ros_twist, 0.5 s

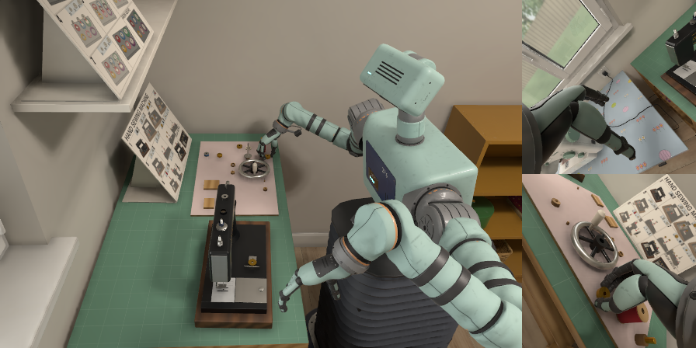R 296 -571 22, 0 0 -100, 99 17 0, 19, tips 13 23 105, 20 54 106, 5 54 106. L 413 362 343, 0 0 -100, -100 0 0, 81, tips 13 10 103, 18 -89 104, 3 -90 105. Base. Camera 604 809 966, -16 -79 -59, -98 18 3

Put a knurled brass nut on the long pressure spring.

right_twist: {linear: {x: 0.000, y: 0.000, z: 0.000}, angular: {x: 0.00, y: 0.00, z: 0.00}}
right_gripper: {position: 0.002}
right_thumb: {thumb_x: 0.002, thumb_y: 0.013, thumb_z: -0.005}
right_index: {index_x: -0.001, index_y: -0.005, index_z: -0.003}
right_middle: {middle_x: 0.000, middle_y: -0.006, middle_z: -0.004}
left_twist: {linear: {x: 0.000, y: 0.000, z: 0.000}, angular: {x: 0.00, y: 0.00, z: 0.00}}
left_gripper: {position: 0.081}
left_thumb: {thumb_x: 0.000, thumb_y: 0.000, thumb_z: 0.000}
left_index: {index_x: 0.000, index_y: 0.000, index_z: 0.000}
left_middle: {middle_x: 0.000, middle_y: 0.000, middle_z: 0.000}
cmd_vel: {linear: {x: 0.000, y: 0.000}, angular: {z: 0.000}}
